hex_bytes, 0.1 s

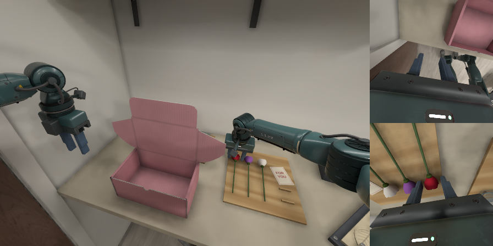R 226 514 524, 8 97 21, -95 1 30, 45. L -316 320 362, 0 100 -1, 95 0 -30, 40. Base. Camera 549, 0 54 84, 100 0 0

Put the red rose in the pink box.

800800808800800800968800800800800800800A39800800800
